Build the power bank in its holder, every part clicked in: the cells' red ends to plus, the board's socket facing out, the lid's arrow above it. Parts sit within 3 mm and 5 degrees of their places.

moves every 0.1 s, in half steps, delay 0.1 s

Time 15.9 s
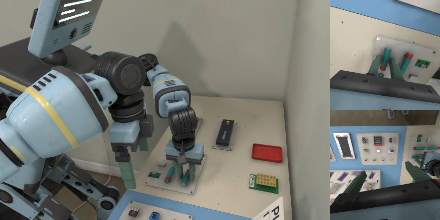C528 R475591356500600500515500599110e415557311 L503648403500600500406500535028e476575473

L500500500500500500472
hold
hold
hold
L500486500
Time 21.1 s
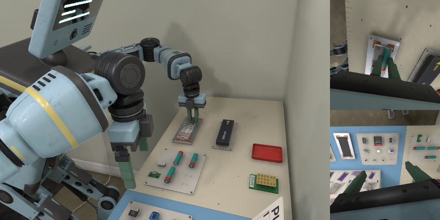C528 R475591356500600500515500599110e416557311 L517646487500600500593500464017e475575549

hold
hold
L500494500
L498474498
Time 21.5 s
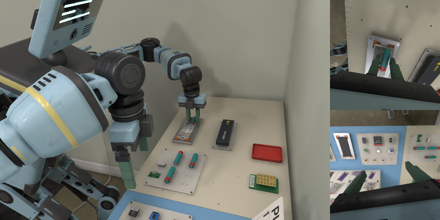C528 R475591356500600500515500599110e416557311 L517646488500600500593500464028e475575549

L497454490
L485452458
L472464421e521474452
L464482394
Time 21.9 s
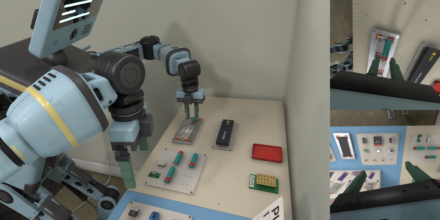C528 R475591356500600500515500599110e416557311 L515638481500600500593500464028e475572548

L460496383
L458506381
L457504379498500500500e524502405
L458504383e517498402
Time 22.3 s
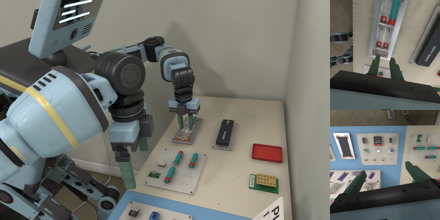C528 R475591356500600500515500599110e416557311 L506637456500600501593500464028e482570531

L461504391e512502403
L465510404e505506416
L472516425e502510431
L485524456e500514460
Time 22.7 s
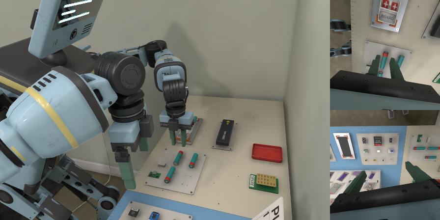C528 R475591356500600500515500599110e416557311 L498638434500600500593500464028e484570510

L493532479e501520478
L499522494e501514492
Le500502500
hold
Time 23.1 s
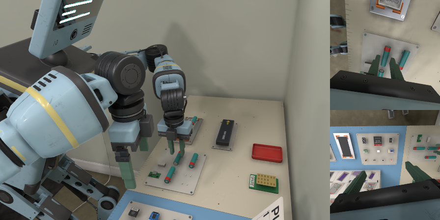C528 R475591356500600500515500599110e416558311 L497643429500600500593500464028e484574504

hold
L500500500
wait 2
L500508500
L502516500
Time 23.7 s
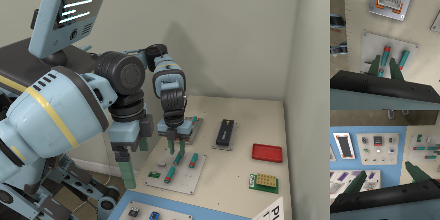C528 R475591356500600500515500599110e416557311 L497643429500600500593500464028e484573504

L502518500
L500516500
L500514500
L500512500
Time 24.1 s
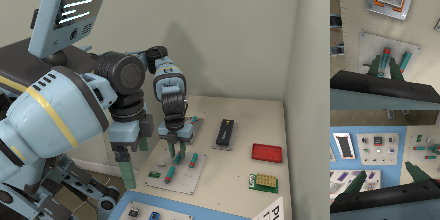C528 R475591356500600500515500599110e416557311 L497647429500600500593500464028e484575503

L500506498500502500500
hold
L500500500
hold
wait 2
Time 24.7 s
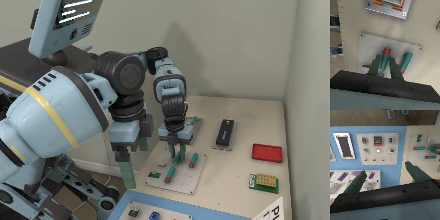C528 R475591356500600500515500599110e416557311 L497648429500600500593500463028e484576503

L500500500500500500472
hold
hold
hold
L500488502500498500500
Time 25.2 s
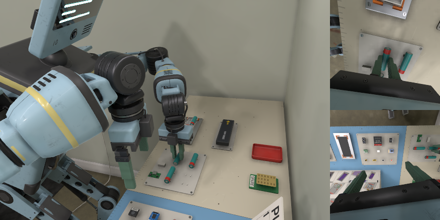C528 R475591356500600500515500599110e416557311 L497648429500600500593500463017e484576503

L500466502500496502500
L502448512501480504500
L504440526501454508500e498464529
L506448542502434510500e498466541
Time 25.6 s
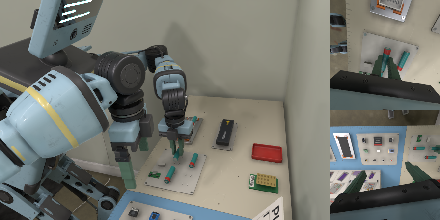C528 R475591356500600500515500599110e416557311 L497642430499600500595501469017e484573505

L508464551500424512500e498480553
L508482553498422512500e497494561
L510492553496420513500e496500563
L508500549496420513500e492502566
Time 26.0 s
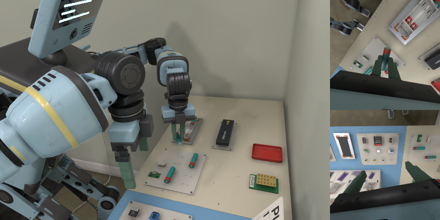C528 R475591356500600500515500599110e416557311 L499633440492600497597509523017e484568516

L509498547494420511500e488500569
L511500545493420509500e486502567
L511500545491420509500e482504569
L511498543491420507500e478500570
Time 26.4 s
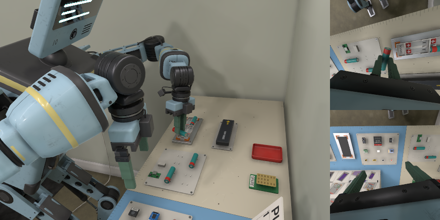C528 R475591356500600500515500599110e416557311 L501633451489598486566518573017e482569530

L513500543489418506500e476498566
L515500544488418504500e470496569
L515498544488420502500e469496563
L515500546490420500500e467494562
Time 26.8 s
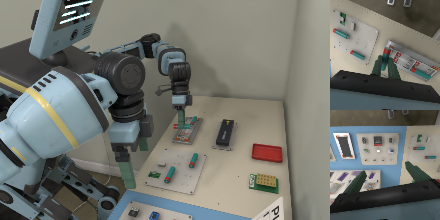C528 R475591356500600500515500599110e416558311 L504633460497596474512526596017e476569545

L517500548490420498500
L518496552489418496500
L519500556489418496500
L519500560489420496500
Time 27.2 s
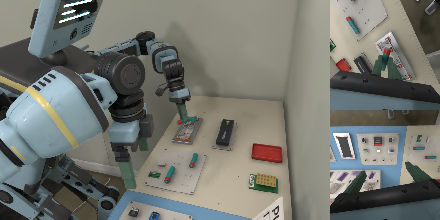C528 R475591356500600500515500599110e416557311 L507633471517594470457534583017e469568557

L520500562493426493500e471500537
L517506560495434493500e476500530
L515514556495442493500e483508521
L511526543497460496500
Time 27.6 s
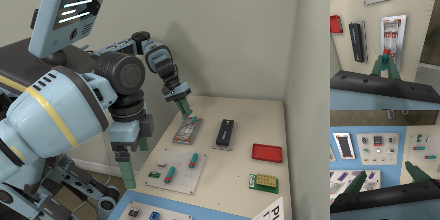C528 R475591356500600500515500599110e415557311 L511633484536591479422542546017e463569565

L505532521500482498500
L503524508
L500512502
hold
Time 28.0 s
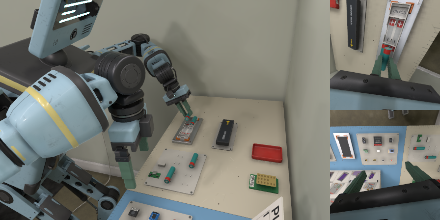C528 R475591356500600500515500599110e416557311 L513639490541590486416544531017e461572567

hold
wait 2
L498510498500502500500
L497520496
L497524496500502500500
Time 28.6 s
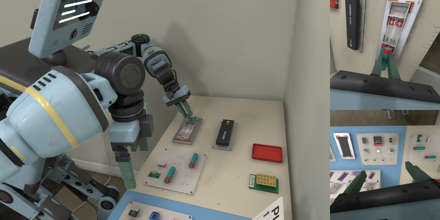C528 R475591356500600500515500599110e416557311 L512640490541590486416544532017e461573567

L500520498
L500516500
L500514500
L500508500
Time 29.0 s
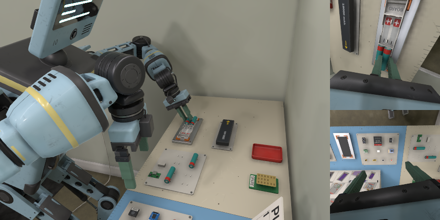C528 R475591356500600500515500599110e416557311 L512645489541590485416544532017e462575567

hold
hold
L500502500500500500511
hold
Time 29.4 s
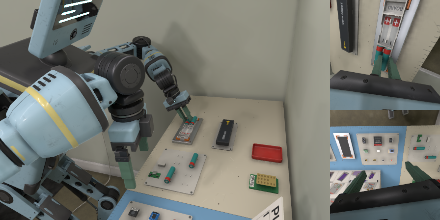C528 R475591356500600500515500599110e416557311 L512646489541590485416544532018e462575567

hold
hold
L498498502506500511500
L495488505513500532500e524470470
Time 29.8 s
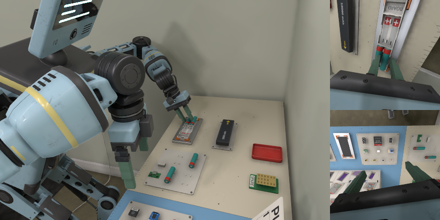C528 R475591356500600500515500599110e416557311 L512646490540590486416543533028e462575567

L489480506518500550500e532462459
L479484505521500558500e539472448
L478498503515502548500
L488512502508502525500
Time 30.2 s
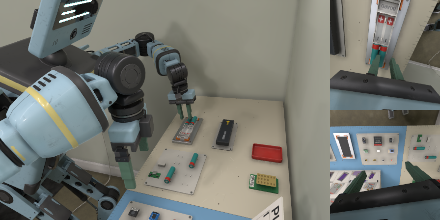C528 R475591356500600500515500599110e416557311 L509643491506600498407506536028e468569559

L496520503
L498526502
L498530502
hold
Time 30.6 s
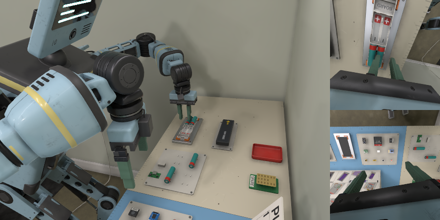C528 R474591356500600500515500599110e416557311 L508643491501600499407501536028e470570556

L496530503
hold
hold
L496506501
L497484494
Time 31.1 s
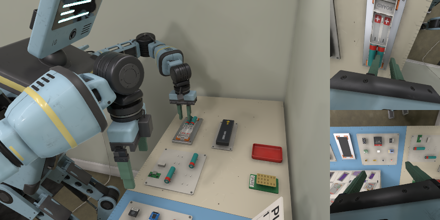C528 R474591356500600500515500599110e416557311 L508643491502600499407502536028e470570556

L500466464
L502456431e528474445
L504472404500498500500e539476421
L505490390
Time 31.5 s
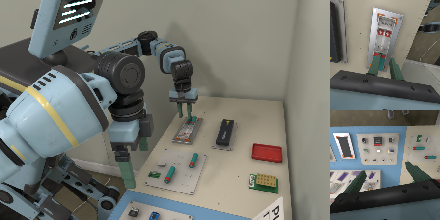C528 R475591356500600500515500599110e416557311 L508636481500600500407500536028e473567550

L505500384
L504500382
L504500380500498500500e526502389
L504500382e517500386
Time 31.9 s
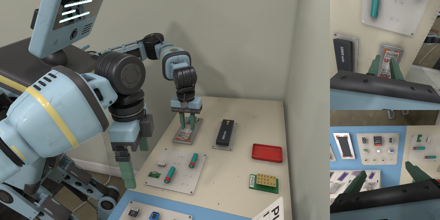C528 R475591356500600500515500599110e416557311 L510636456499600500406499535028e482566529

L503500388
L504500396
L503508415498500500500
L502516433
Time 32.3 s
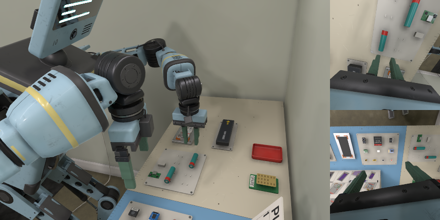C528 R475591356500600500515500599110e416557311 L511636432499600500406499535028e484568505

L502524459
L501528482
L501520496
hold
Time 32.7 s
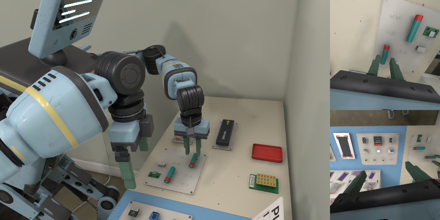C528 R475591356500600500515500599110e416557311 L511641424499600500406499535028e483572495

hold
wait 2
L502510500
L502520500e499504496
L500524500500502500500
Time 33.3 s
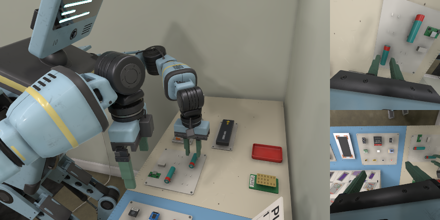C528 R475591356500600500515500599110e416557311 L511642424500600500406500535028e483573495

L500522500
L500520500
L500516500
hold
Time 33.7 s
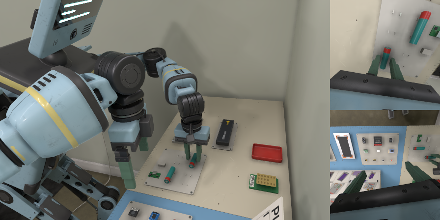C528 R475591356500600500515500599110e416557311 L511647424500600500407500536028e483575494

hold
hold
L500500500
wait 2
L500500500500500500472
hold
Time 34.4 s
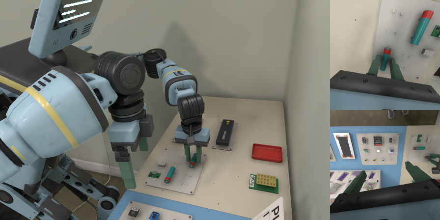C528 R475591356500600500515500599110e416557311 L511648424500600500407500536028e483576494

hold
hold
L500490500
L500468502
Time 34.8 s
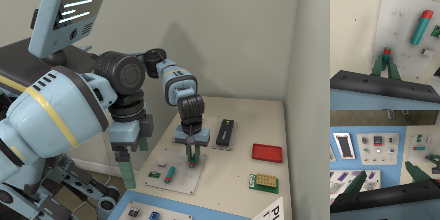C528 R475591356500600500515500599110e416557311 L511648424500600500407500536017e483576494

L500448516
L500436536
L499444563e504458564
L502466591502502500500e501466589
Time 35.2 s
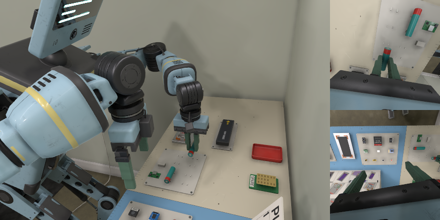C528 R475591356500600500515500599110e416557311 L511637429500600499407500536017e484570499

L500488607e498482604
L501498611e492492606
L502498609e487496603
L501500601500500500500e481498590
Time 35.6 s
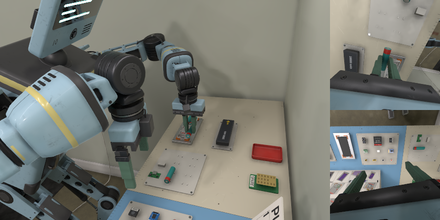C528 R475591356500600500515500599110e415557311 L511634452500600500407500536017e483565520

L499506587e480502580
L500516567e484508557
L501526544e489510536
L501532522e496512515
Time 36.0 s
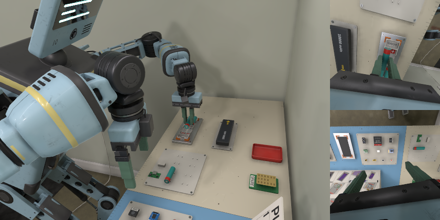C528 R475591356500600500515500599110e415557311 L511636470500600500407500536017e479566537

L499526508
hold
L500502500
hold
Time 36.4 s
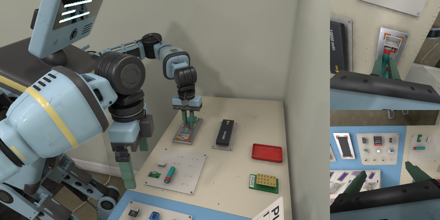C528 R475591356500600500515500599110e416557311 L511640471500600500407500536017e479568539

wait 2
L502506500
L502514500500498500500
L500518500
L500520500
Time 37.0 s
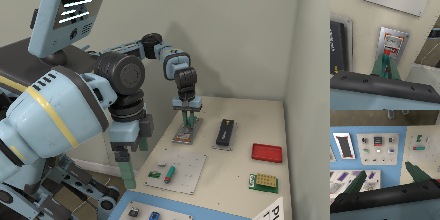C528 R475591356500600500515500599110e416557311 L511642471500600500407500536017e479569539

L500524500
L500528500
L500522500
L500522500
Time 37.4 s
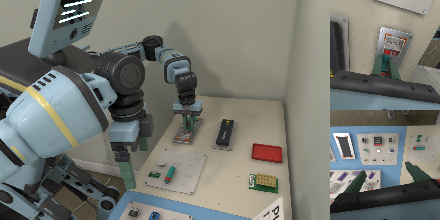C528 R475591356500600500515500599110e416557311 L511646471500600500407500536017e479571539

L500524500
L500522500
L500512502
L500502502
L500500500
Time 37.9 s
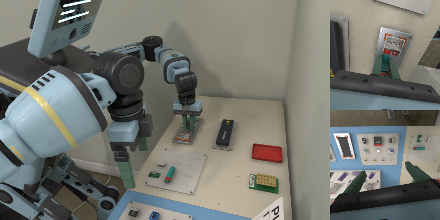C528 R475591356500600500515500599110e416557311 L511646471500600500407500536017e479571539

hold
hold
hold
L500500500500500500511
hold
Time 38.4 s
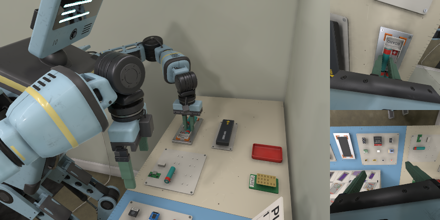C528 R475591356500600500515500599110e416557311 L511646472500600500407500536017e479571539

hold
hold
L500496500
L500478498
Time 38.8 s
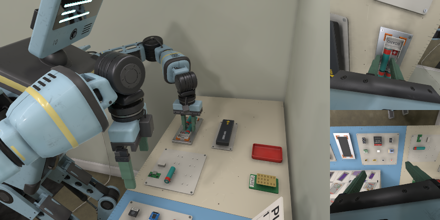C528 R475591356500600500515500599110e416557311 L511646471500600500407500536028e479571539

L497458492e499474496
L489452465e506466475
L476460435
L470476408
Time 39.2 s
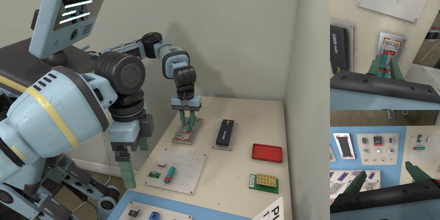C528 R475591356500600500515500599110e416558311 L509637466500600500407500535028e479567537

L464498394
L461502389
L461502391e511498399
L461502389500498500500e504500396
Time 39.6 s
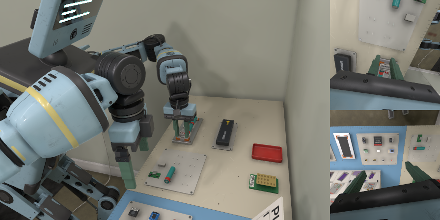C528 R475591356500600500515500599110e416557311 L502636444500600500407500535028e483566519

L463502388e498506395
L464502394e491508404
L467502402e486506409
L471510417e484510422
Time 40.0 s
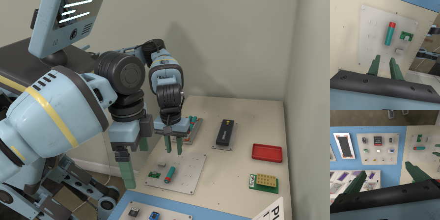C528 R475591356500600500515500599110e416557311 L494636420500600500406500535028e483567497

L478518439e486518437
L488522463498500500500e492518463
Re500498500 L493532483e498518484
L499518496
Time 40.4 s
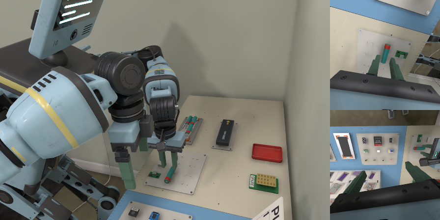C528 R475591356500600500515500599110e416558311 L490641408500600500406500535028e480570483

hold
hold
L500500500
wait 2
L498508500
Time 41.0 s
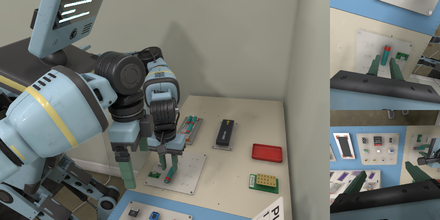C528 R475591356500600500515500599110e415557311 L490642408500600500406500535028e480571483

L498518498500502500500
L498522498
L500522500
L500518500
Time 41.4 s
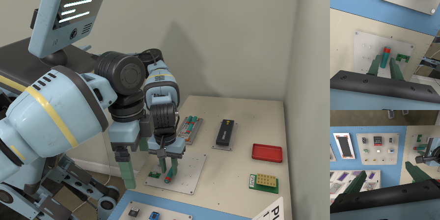C528 R475591356500600500515500599110e415557311 L489646408500600500407500536028e480573482

L500512500
L500506500
hold
hold
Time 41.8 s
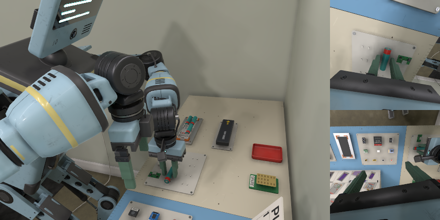C528 R475591356500600500515500599110e415557311 L489648408500600500407500536028e480574482

hold
hold
L500500500500502500472
hold
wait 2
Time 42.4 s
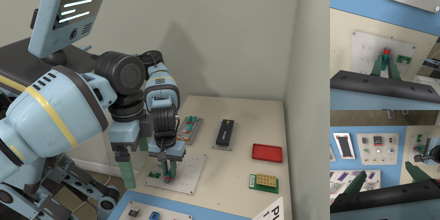C528 R475591356500600500515500599110e415557311 L489648408500600500407500536017e480574482

L500488502
L501466504
L505446519499500496500
L513434547497500490500e511446557
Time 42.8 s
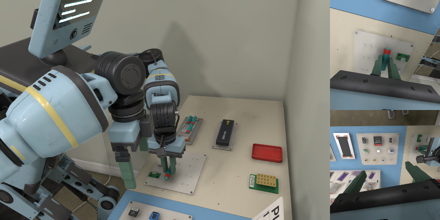C528 R475591356500600500515500599110e415557311 L490643409500600500407500536017e480573483

L522446578494500487500e516446589
L526472601493500483500e513460609
L528494615493498479500e507474624
L532496617492498477500e497478628
